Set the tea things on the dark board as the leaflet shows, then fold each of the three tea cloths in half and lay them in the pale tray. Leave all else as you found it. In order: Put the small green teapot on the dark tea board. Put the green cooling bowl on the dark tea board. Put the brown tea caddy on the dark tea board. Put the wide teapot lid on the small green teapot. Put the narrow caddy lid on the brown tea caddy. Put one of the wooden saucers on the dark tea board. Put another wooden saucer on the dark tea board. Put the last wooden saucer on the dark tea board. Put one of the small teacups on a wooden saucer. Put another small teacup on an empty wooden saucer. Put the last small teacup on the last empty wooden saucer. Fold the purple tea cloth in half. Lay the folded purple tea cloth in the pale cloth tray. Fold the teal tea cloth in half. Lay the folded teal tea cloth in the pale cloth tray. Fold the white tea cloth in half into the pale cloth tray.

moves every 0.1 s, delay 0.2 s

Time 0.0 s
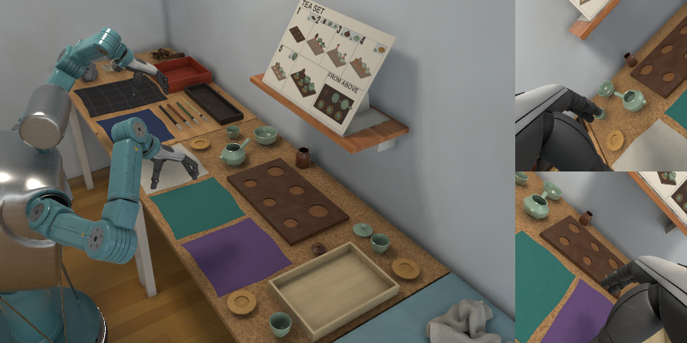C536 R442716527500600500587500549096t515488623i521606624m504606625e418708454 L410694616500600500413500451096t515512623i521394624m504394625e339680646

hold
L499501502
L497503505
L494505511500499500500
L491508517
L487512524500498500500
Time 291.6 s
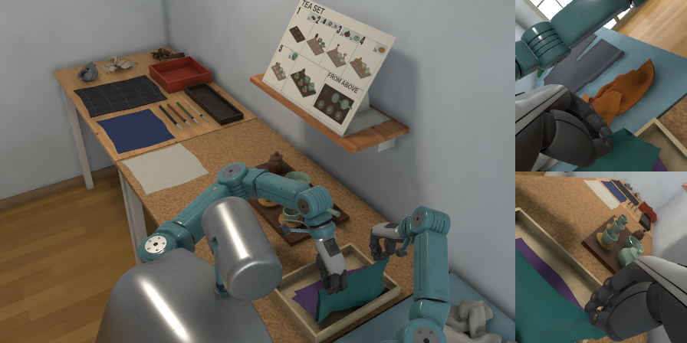C536 R586744482500600500444500583000t515545622i525552625m504554623e587724400 L548744456500600499444500583000t515454622i521441624m504444624e488716524

R491514514e496502509 L491514514
R491515515500500499500 L490515514499500499500
R490515515 L490515514499500499500
R490516514 L490515514
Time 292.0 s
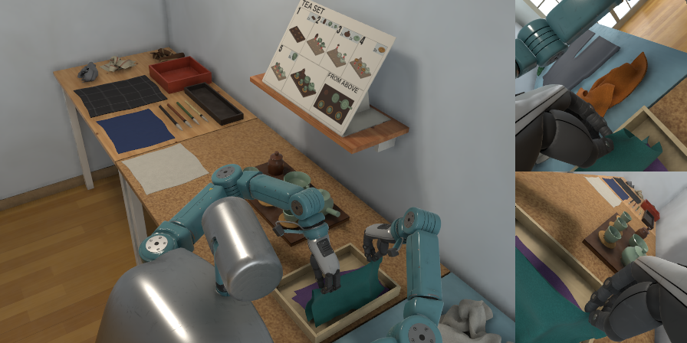C536 R583748486500600499444501583000t515545622i525552625m504554623e586726404 L546748460501600499444502583000t516454622i521441624m504444624e482721529

R491515514499500500500 L491515514499500500500
R492515513 L491515513498500500500
R491516514 L491516514
R491517514500500499500 L491516514499500499500
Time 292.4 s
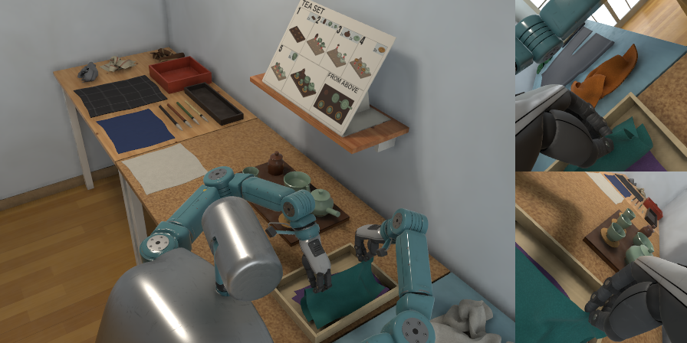C536 R579755492501600499444502583000t515545622i525552625m504554623e584728408 L541756466502600497444503583000t515454622i521441624m504444624e476726533

R491516513 L490516513499500499500
R492515512 L491515513499500499500e482508507
R492512512 L492513512e484505506
R493510511499500500500 L493510511
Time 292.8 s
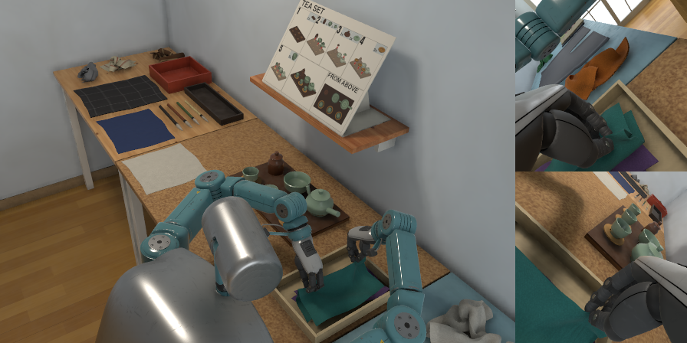C536 R575762498502600498444503583000t515545622i525552625m504554623e581731413 L538761471503600495444506583000t515454622i521441624m504444624e468732536

R493507511 L493507510
R494506510 L493505509
R495504508 L495504508
R496502506 L496503506
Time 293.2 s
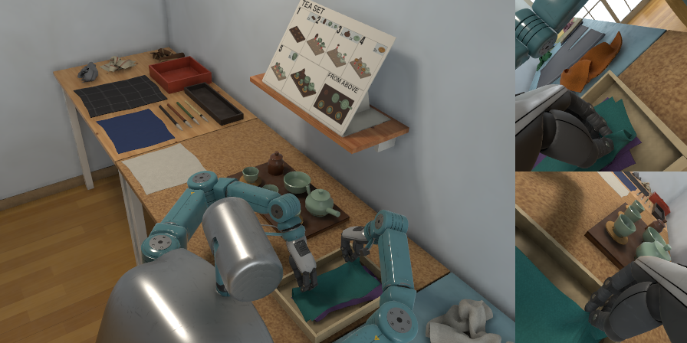C536 R572767503502600497444504583000t515545622i525552625m504554623e578732418 L534767477504600495444507583000t515454622i521441624m504444624e462734538

R498501503
L499500501
hold
hold
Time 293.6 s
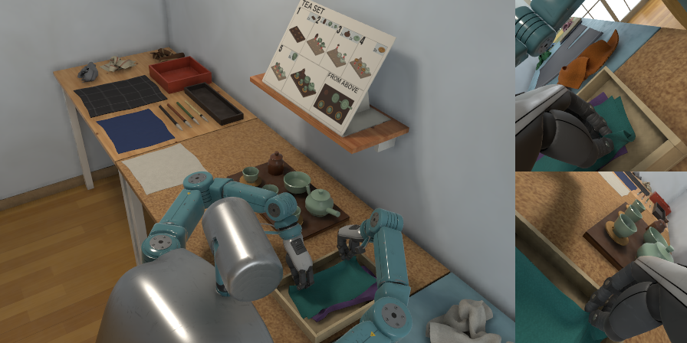C536 R570768505502600497444504583000t515545622i525552625m504554623e576733420 L532768479504600495444506583000t515454622i521441624m504444624e459735539

hold
R499500501 L499500501
R499500503501500500500 L498500503
R499499504 L497500504
R499499503i495484493 L497499504499500500500
R499499502t502510496i496489495m500498500 L497499502t502489495i499508497m500503498
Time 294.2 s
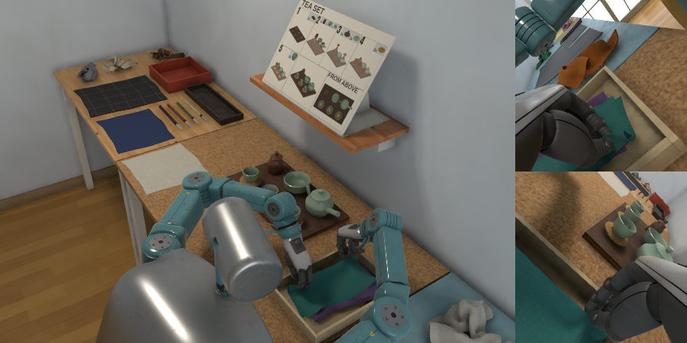C536 R570768506502600498444503583000t515545622i525552625m504554623e576733420 L532768480504600495444506583000t515454622i521441624m504444624e459735539

Rt501496501i497501499m500504502 L498499501t500504500i500501500m500497500
R500499501t501487503i499509500m500508502 Lt500514502i500497501m500494501
Rt502485503i499510500m500508501 L499499501t500516503i500496502m500493502
R499499501t502487502i499509500m500505501 Lt500513502m500495501
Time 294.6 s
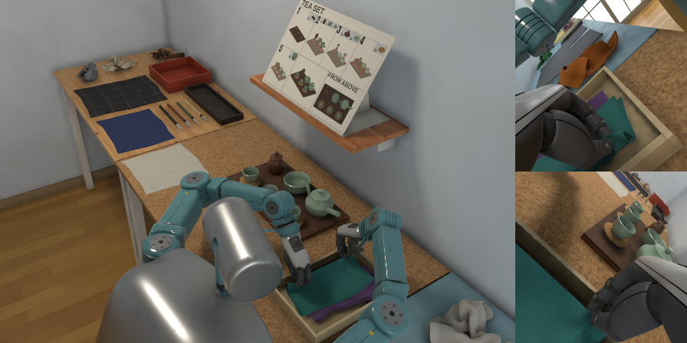C536 R569768507502600498444503583000t513544622i522554625m504557624e575733421 L531768481504600494444507583000t515456622i521441624m504442624e457735539

R499499501t501495500i499504500 L500499502t500505501m500498501
R498498502t500499500i500501500 L499498502
R498498503501500501500 L498498503m500501500
R497497504i500499500 L497497504501500500500
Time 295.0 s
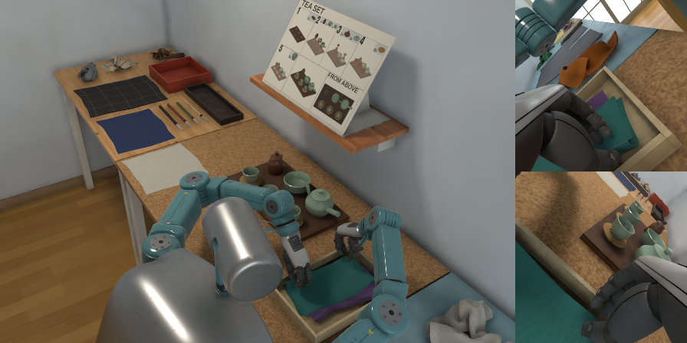C536 R569767507502600498444503583018t516530624i521563625m504563626e575732421 L531767481504600494444507583018t515470624i521437626m504437626e457735539

R497497504 L497496504
R497495504 L498495504501500501500
R498494503t500497500i500503500m500503500 L498495503501500501500t500502500i500499500m500498500
R499493502t500492500i500509500m500508500 L499494502501500501500t500509500i500493500m500492500
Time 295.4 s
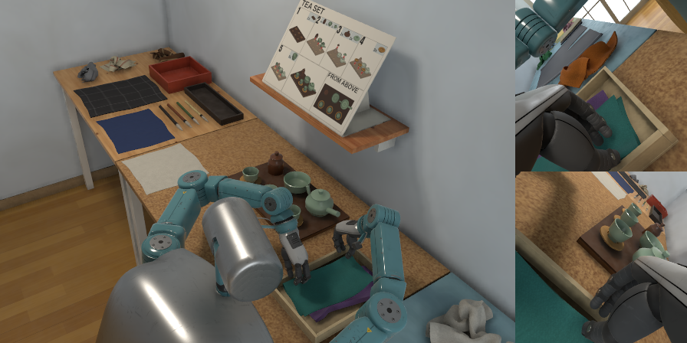C536 R568766509501600499444502583018t515531624i521563625m504563626e574732423 L529766483504600495444506583017t515469624i521437626m504438626e455734540

R499491502t500487500i500514500m500513500 L499491501501500501500t500513500i500487500m500487500
R499488501 L500488500501500501500t500512500m500488500
R499486501501500500500i500506500e499489500 L500486500502500501500t500507500
R500486500 L500486500
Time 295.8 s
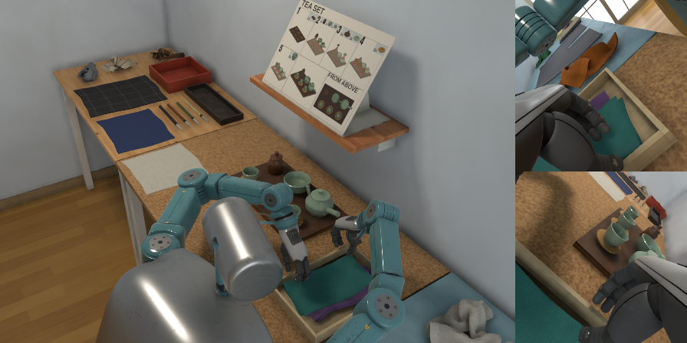C536 R567763510501600499444502583037t515521625i521573625m504573626e572730424 L529763484502600496444504583036t515479625i521428626m504428626e456733540

R501485500 L500485500
R501484499 L501484499501500501500
R502483497 L502482497
R504481493 L504481494e510486497
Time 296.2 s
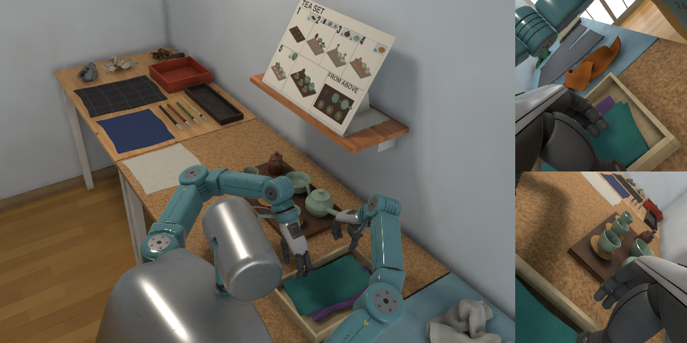C536 R567756510501600500444501583044t515517624i521577625m504576626e572726424 L529756484501600498444502583045t515483625i521424626m504423626e457729539

R506480491500500501500 L506481492501500500500
R507481491 L507481490
R506482491 L506482490
R505486492 L505485492500500501500
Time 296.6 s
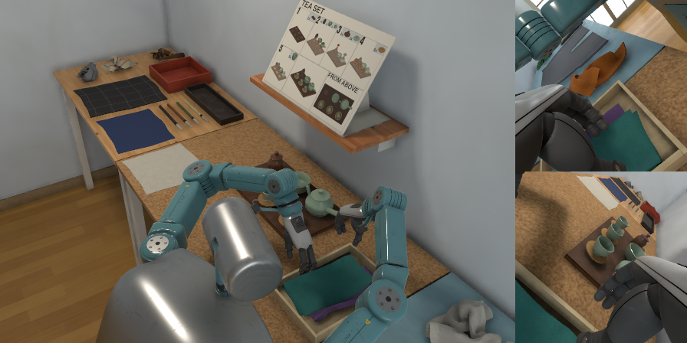C536 R569748507500600500444500583045t515517624i521577625m504576626e572722423 L531748481501600500444501583045t515483625i521424626m504423626e461724538

R504490494 L504490494
R503495496 L503495496
R501498499
L500500500
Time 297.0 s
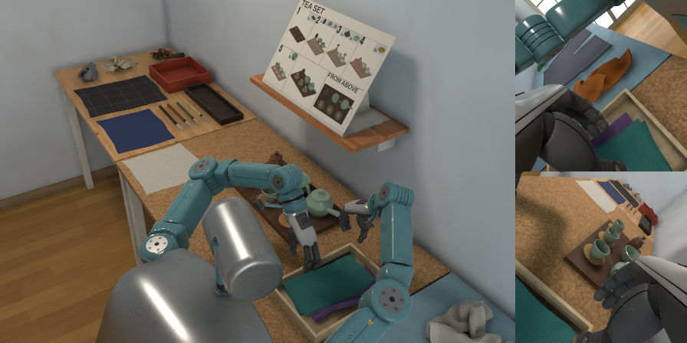C536 R571743504500600500444500583045t515517624i521577625m504576626e573719421 L533743478500600500444500583045t515483625i521424626m504423626e466720536

hold
hold
B499503500
B498510500
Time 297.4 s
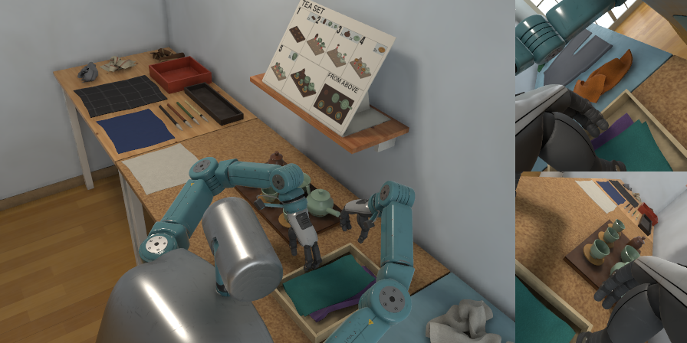C536 R571743504500600500444500583045t515517624i521577625m504576626e574719421 L533743478500600500444500583045t515483625i521424626m504423626e467720536

B496521500
B493532500
B491542500
B489550500
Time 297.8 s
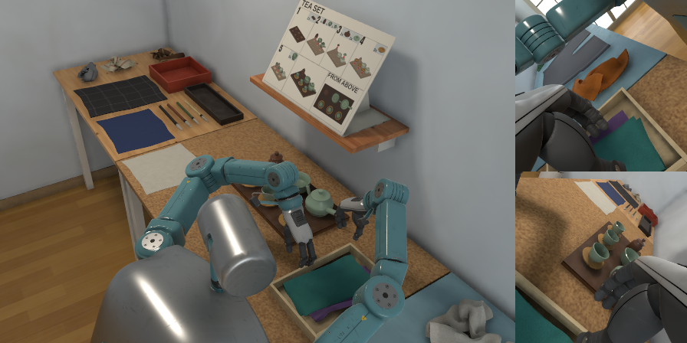C536 R568743507500600500444500583045t515517624i521577625m504576626e570719424 L530743481499600500444500583045t515483625i521424626m504423626e463720539

B488556500
B487560500
B486563500
B485564500
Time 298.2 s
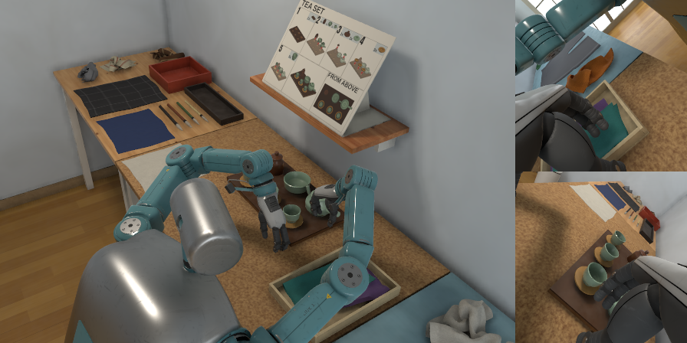C536 R551743520500600500444500583045t515517624i521577625m504576626e554719438 L513743494500600500444500583045t515483625i521424626m504423626e447720553

B486564500
B487561500
B488556499
B489549499
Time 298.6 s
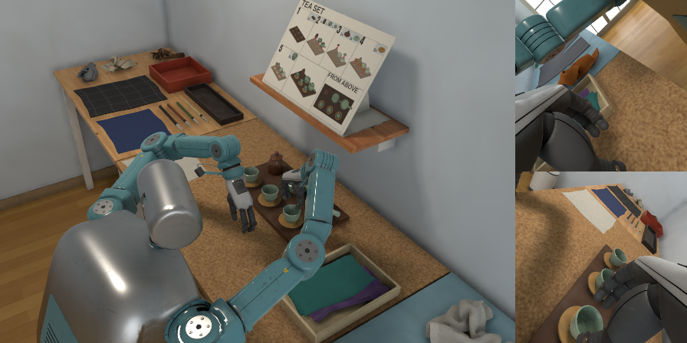C536 R526743541500600500444500583045t515517624i521577625m504576626e531719455 L488743515500600500444500583045t515483625i521424626m504423626e424720570

R501500499501500500500 B491541500
R501500499 B493532501
B495522500
B498511500
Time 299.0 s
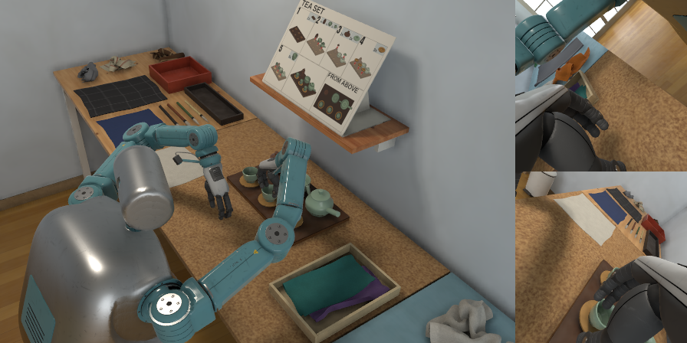C536 R511743553500600500444500583045t515517624i521577625m504576626e514719469 L473743527500600500444500583045t515483625i521424626m504423626e407720585

B500504500
B500507500
B500516500
B499526500
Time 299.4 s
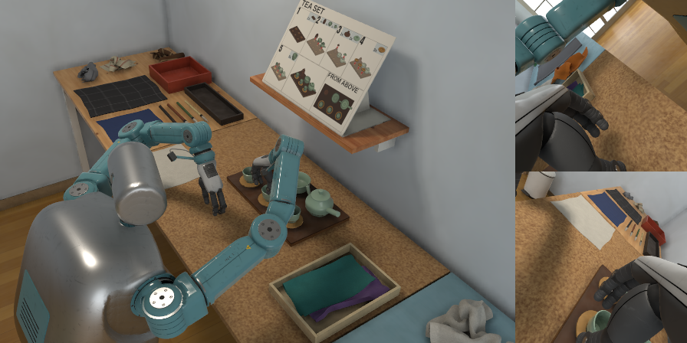C536 R507743557500600500444500583045t515517624i521577625m504576626e509719473 L468743531500600500444500583045t515483625i521424626m504423626e402720589

B499534500
B499541499
B499547499
B499553499
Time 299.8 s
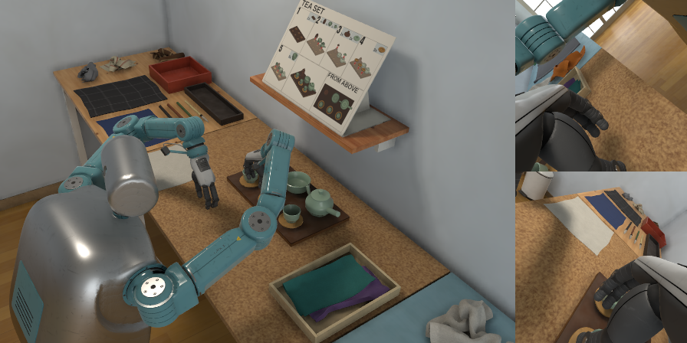C536 R501743564500600500444500583045t515517624i521577625m504576626e503719481 L462743538500600500444500583045t515483625i521424626m504423626e396720596

B499558499
B499563499
B499566500
B499568500
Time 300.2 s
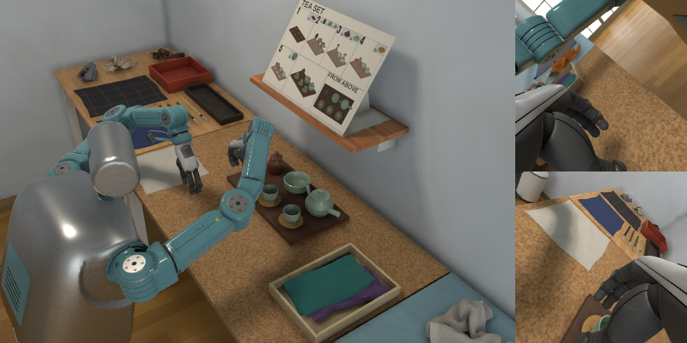C536 R484743584500600500444500583045t515517624i521577625m504576626e489719498 L446743558500600500444500583045t515483625i521424626m504423626e382720614

B499570499
B498571499
B498570499
B499568499
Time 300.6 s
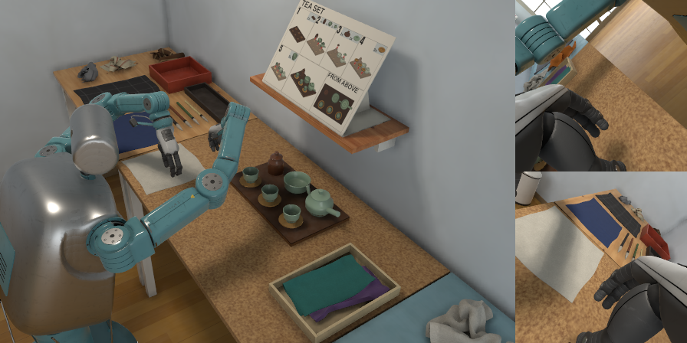C536 R465743607500600500444500583045t515517624i521577625m504576626e470719521 L427743581500600500445500583045t515483625i521424626m504423626e363720637

B499566499
B499563500
B499558500
B499553499
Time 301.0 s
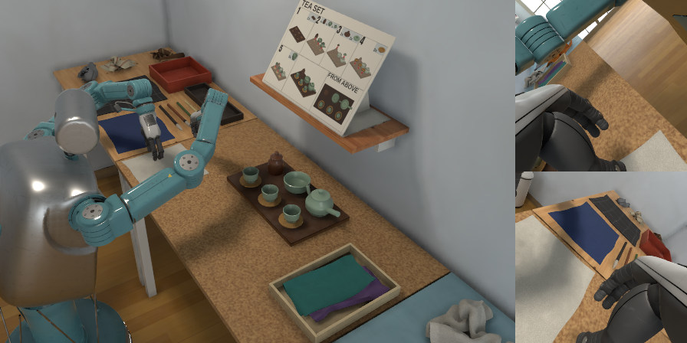C536 R447743630500600500444500583045t515517624i521577625m504576626e451719544 L408743604500600500445500583045t515483625i521424626m504423626e344720660

B499547499
B499540500
B499533500
B500526499
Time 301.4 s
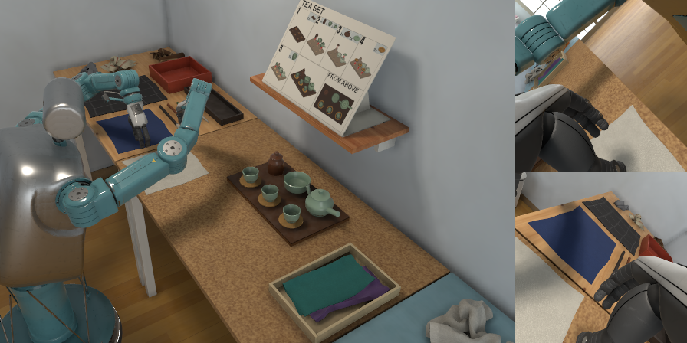C536 R433743647500600500444500583045t515517624i521577625m504576626e436719562 L394743621500600500445500583045t515483625i521424626m504423626e330720678

B500518499
B500509500
hold
hold
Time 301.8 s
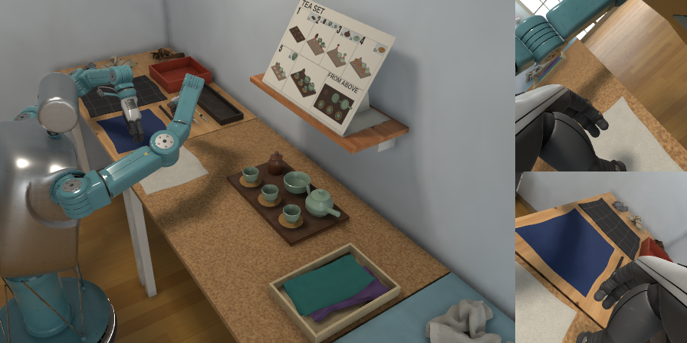C536 R426743655500600500445500583045t515517624i521577625m504576626e428719571 L388743629500600500445500584045t515483625i521424626m504423626e322720688

hold
hold
hold
hold
R501502499 L501502498
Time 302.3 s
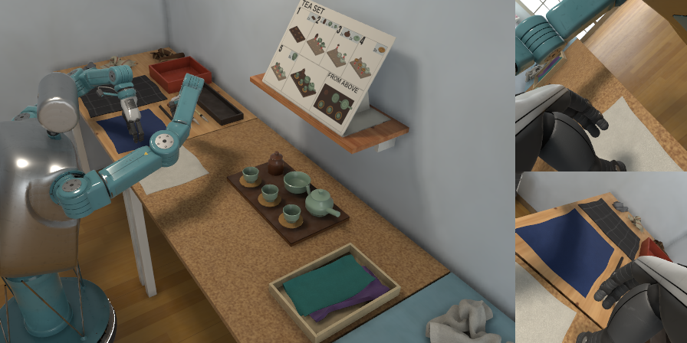C536 R426743655500600500445500583045t515517624i521577625m504576626e428719571 L388743629500600500445500583045t515483625i521424626m504423626e322720688

R502505497 L502505496
R504511493 L503511493
R505515490t500499500m500501499 L505515490i500499500
R506520488 L506519487
R507522486m500501500 L507521486
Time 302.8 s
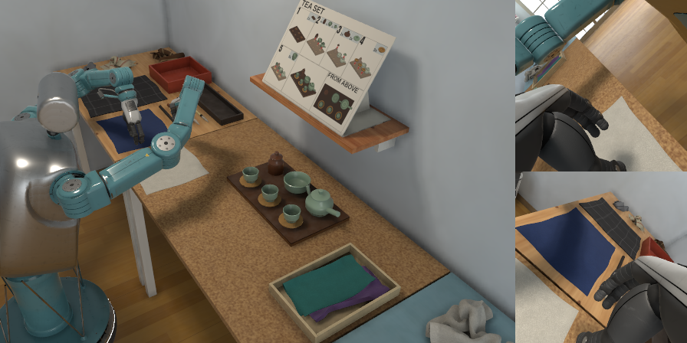C536 R427745653500600500445500583045t515517624i521577625m504576626e430721570 L388745628500600500445500584045t515483625i521424626m504423626e323721688

R507523486499500500500 L507523485
R507523486i500501500 L507523485t500501500m500499500
R506523488 L506523487
R506524490 L505523489500499499500e505506498
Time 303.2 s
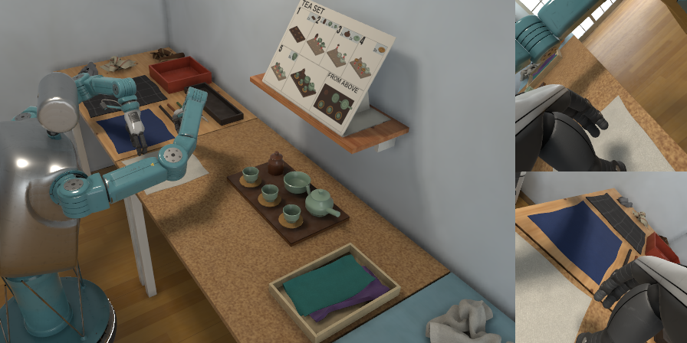C536 R430754648500600500445500583046t515517624i521577625m504578625e435728563 L391754622499600500445500583046t515483625i521423626m504423626e327725687

R504524493 L504524492
R503523494 L503522494
R502520496 L502520496
R501517498e502506496 L501518498
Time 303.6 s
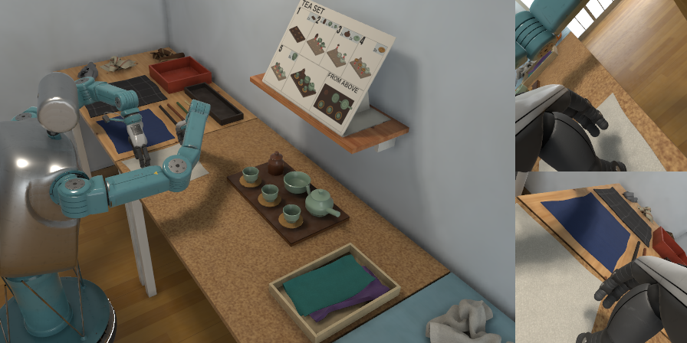C536 R432764643500600500445500583046t515516624i521577625m504578625e438734558 L394764617500600500444500583047t515484625i521423626m504422626e330728685

R500514499 L500514499
R500511500 L500511500
R500508500 L500508500
R500504500 L500505500
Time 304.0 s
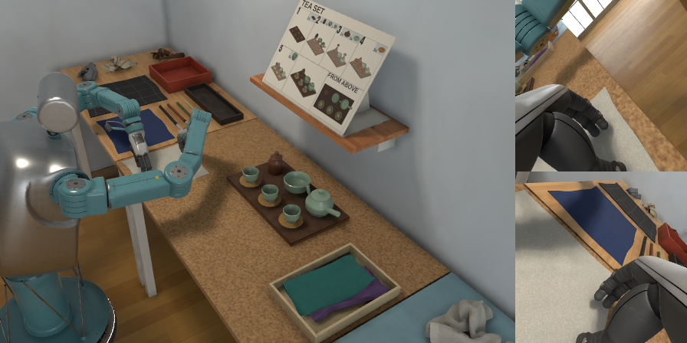C536 R433771642500600500445501583046t515516624i521577625m504578625e439738556 L394771616500600500444500583047t515484625i521423626m504422626e331732685

R500502500 L500502500
hold
hold
hold
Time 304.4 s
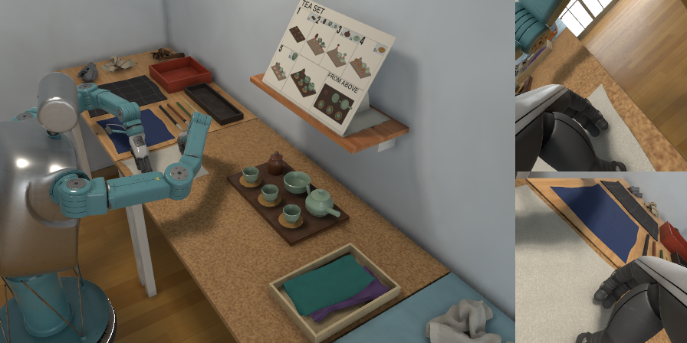C536 R433774642500600500445501583046t515516624i521577625m504578625e439739555 L394773616500600500444500583047t515484625i521423626m504422626e330734685

R500500500 L500501500
R500502500 L500503500
R500504500 L500505500
R500505500 L500505500
R500505500 L500505500
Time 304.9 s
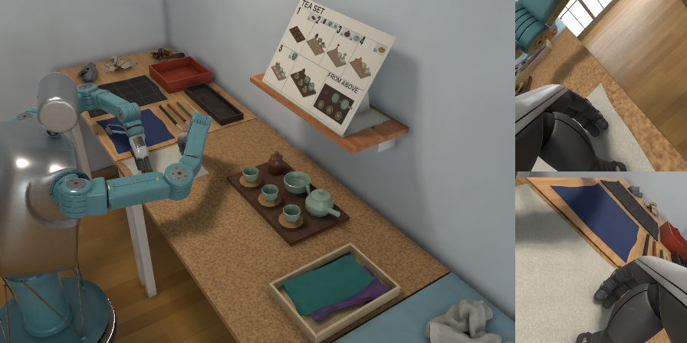C536 R433774642500600500445501583046t515516624i521577625m504578625e439740555 L394774616500600500444500583047t515484625i521423626m504422626e330734685

R500507500 L500506501
L500505501i501499500
Lt500499500
R501506499
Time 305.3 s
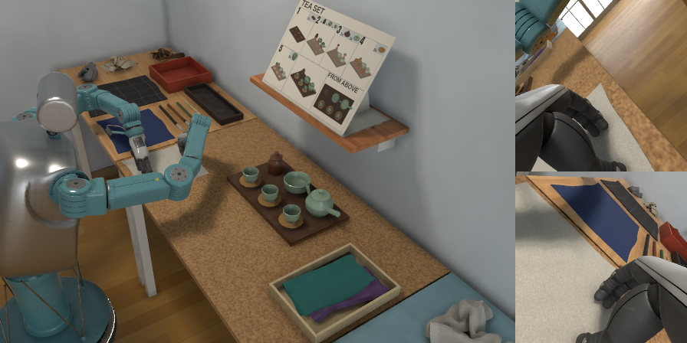C536 R433775642501600500445500583046t515516624i521577625m504577625e439740555 L394774616501600500444501583047t515485625i521423626m504422625e330734685

Li500498500
Rm501501500
Rm501501501
hold
Ri500501501m501502501 Li501498500
Lm500500499
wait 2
Rt500499500i500501500 Li500498500m500500501
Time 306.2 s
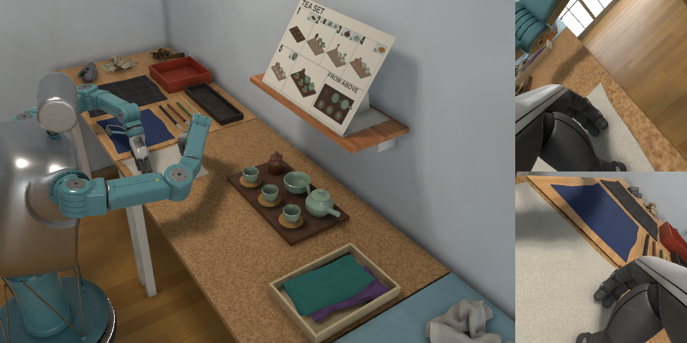C536 R433775642500600501445500583046t515516624i521577626m505578625e439740555 L394774616501600500444500583047t515484624i521423625m504422625e330734685

Rm500501501 L500504500m500500501
R500506500499499500500t500505500i500494500m499495500 Lt500495500i500504500m500504501
Lm500505500
Ri500494500m500495500 L500505500i500504500
Rt500501500i500497499m500495500 Lt500499500i500504500m500501500
Rm500495500 Li500504500m500499500
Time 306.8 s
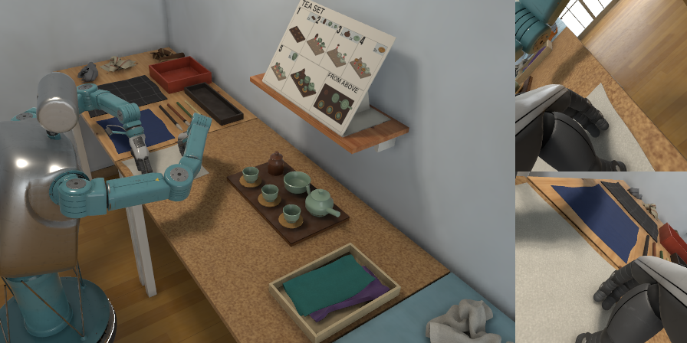C536 R433775643500600501444499583045t515516625i521576626m504575625e439740555 L394774616501600500444500583045t515484625i521425625m504423625e330734685

Rm500495500 Li500505500
R501507499m500494500 L499505501
Rt500506499i500497500m500498499 Lt500495499i500503499m500502499
Rt501517497i500491498m500495498 Lt501485497i500509498m500505499
Rt502527494i500485497m501491497 Lt502475494i499516496m500508498
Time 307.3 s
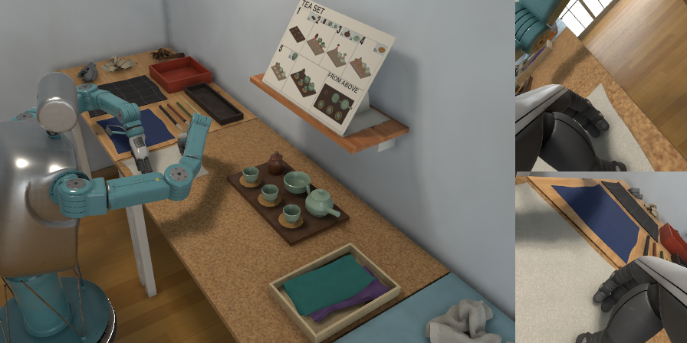C536 R432775643500600501444500583042t515516625i521573625m504571626e439740555 L394774616501600500444501583045t515484625i521426626m504424625e330734685

R501506500t502528493i500486496m501491497 Lt502473493i499517496m500508498
Rt502525493i499490497m500493498 Lt502481495i499516496m500508498
Rt501516495i499493498m500494499 Li500512497m500507499
Rt501508498i500494499m500495500 L500503501t498515506i501491503m500497502
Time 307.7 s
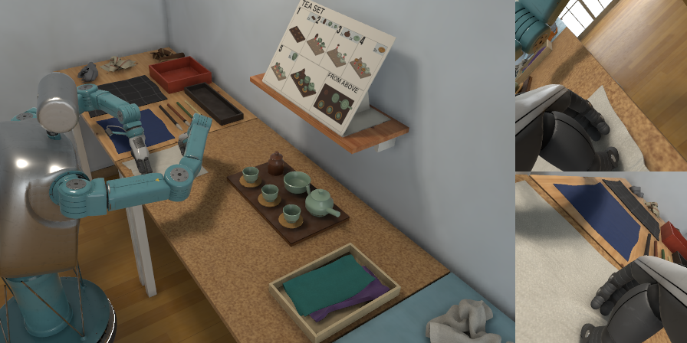C536 R433775642501600500444501583022t516527623i521562623m504565623e439740555 L394775615501600500444501583021t516467621i521432624m504430624e330735685

R500500500t501507498i500494499m500495500 L500500500500500500500t498512506m500500502
Rt501509498i500492499m500495500 Lt498508505m500496503
Rt501510497i500491498m500496500 Lt499501502
Rt501511496i500489497m500495499 Lt499499501
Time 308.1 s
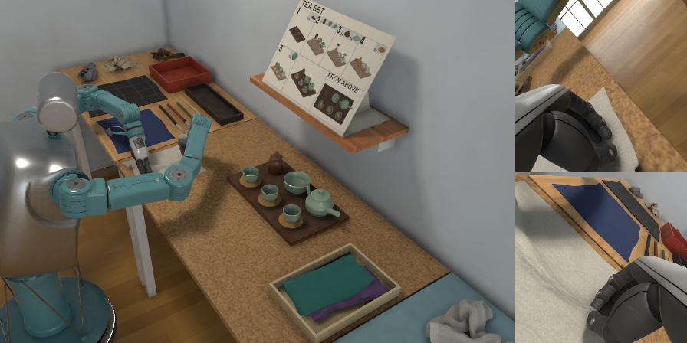C536 R433775643500600500444500583000t517543619i521557622m504556622e439741555 L394775616501600500444501583013t516464622i521438623m504434624e330735685

Rt501512495i499488496m500494499 Lt499497501i500496501
Rt500513495i499487496
Rm500496499 Lt499496500m500498500
Rt501514495i499487495m500496499 Lt500494500
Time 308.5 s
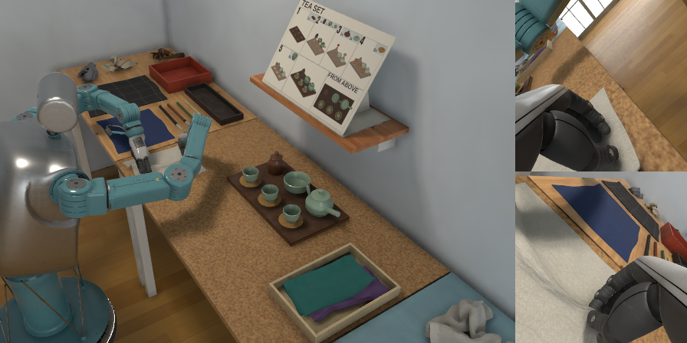C536 R433775643500600500444500583000t517543620i521556623m504552622e439740555 L394775616501600500444501583016t516464624i521432625m504433625e330735685

Rt501515494i499486494m500495498
Lt500492499
Rt501515493m501495498 Lt500491497i500503500m500502500
Ri497485494 Lt501482493i500510498m500505499
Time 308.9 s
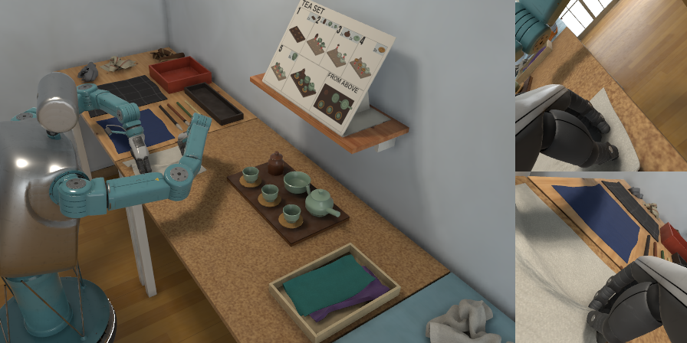C536 R432775643500600500444500583000t517543621i521556624m504551623e439740555 L394774616501600500444500583017t516462626i521430625m504431625e330734685

Rt500516493 Lt502473488i499515496m500508498
Ri498485494m500495498 Lt503476488i499516495m500508497
Lt502486493
Lt499514506i500497501m500497502
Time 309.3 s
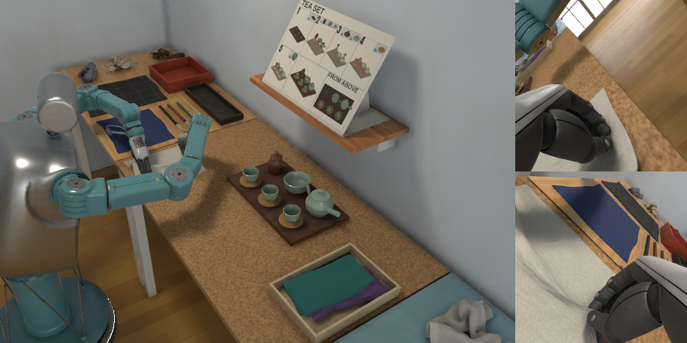C536 R433775643500600500444500583000t517543621i520555624m505550623e439740555 L394775615501600500444501583000t516447620i521436624m504436624e330735685

Ri499484494 Lt499511506m500500502
Lm500501502
Rt501517493m501495498 Lt500501502m500504501
Lm500505500
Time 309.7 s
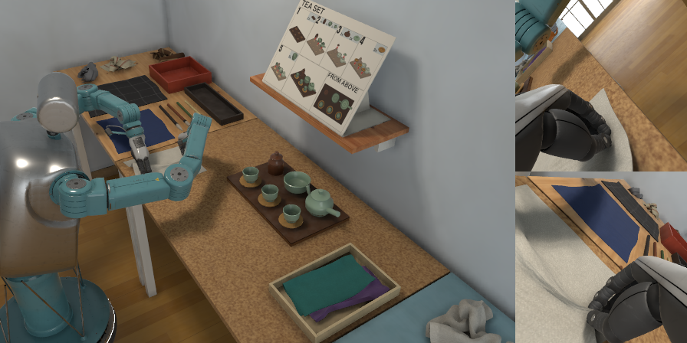C536 R433775643500600500444500583000t517543621i521555625m504550623e439740555 L394775616501600499444501583000t515451623i521435625m504437625e330735685

Ri498484493m500494498 Lm500505500
Rt501518492 Lt500501500m500502499
L500501502t500507501m500500499
Ri497483493m501494497 L500499502t500510501i500506501m500502500
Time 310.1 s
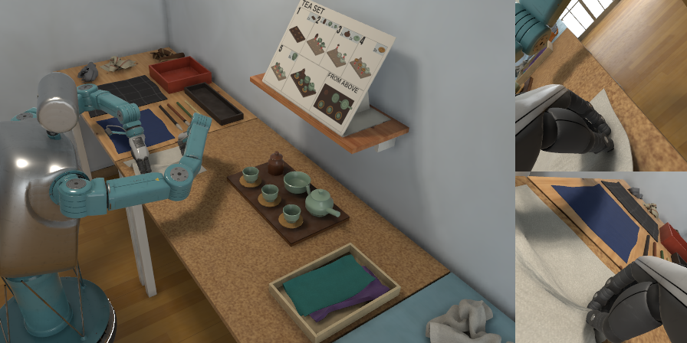C536 R433775643500600501444500583000t518543622i522555625m504550624e439740555 L394774615501600499444501583000t515452624i521434625m504440626e330735685

L500495501t500518500i500503500m500495500
Rt501518492 L500492501t500512500i500505500m500499500
L500491502t500512500i500497500m500493500
Ri503482492 L499492504500500501500t500513500i500491500m500490500
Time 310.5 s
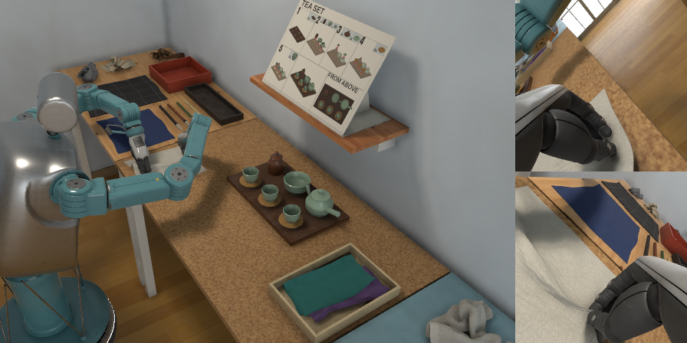C536 R432775643500600500444500583000t516543622i518555625m504548623e439740555 L394774616501600500444501583008t515461625i521437626m504440625e330734685

L498494506t500515500i500486500m500485500
Rt501519492 L498497507
Ri494484493 L498499506
L498501504
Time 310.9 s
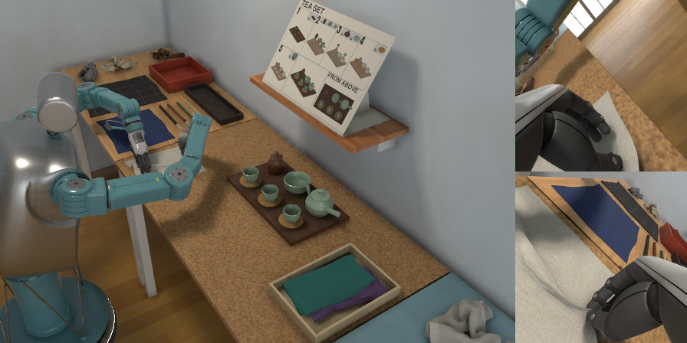C536 R433775643500600501444500583000t519544622i525554625m504547623e439740555 L394770617500600500444500583033t515477625i521429626m504429625e329733686

L499504502
Ri499482492 L500506501
L501507500
Rm501495498 L501507500
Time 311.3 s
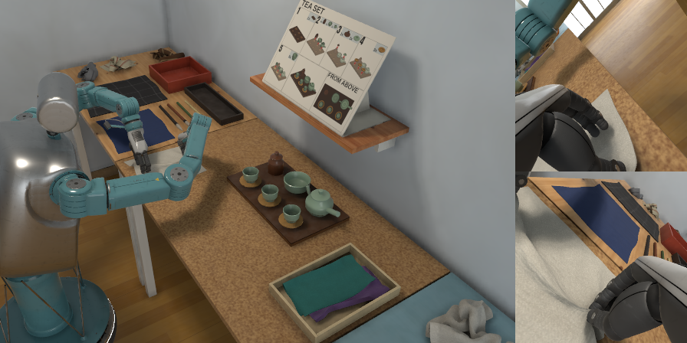C536 R432775643500600500444500583000t517545622i519555626m504547623e439740555 L393770619500600500444500583045t515483625i521423626m504423625e328733686

L500507500
L500505501
L500504501
L501503500
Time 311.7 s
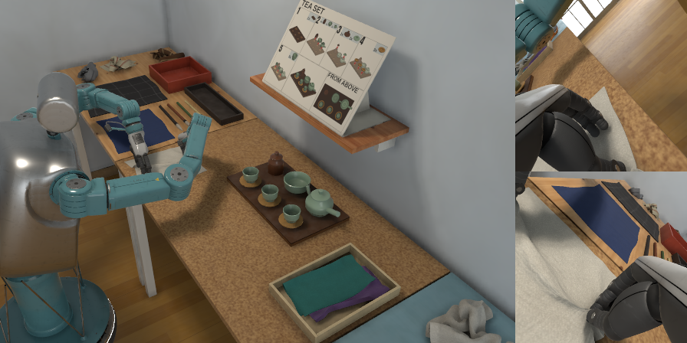C536 R432775643500600500444500583000t518545622i518555626m505546623e439740555 L393773619500600500444500583045t515483625i521423626m504423625e328734686

hold
hold
hold
L500501500t500501499
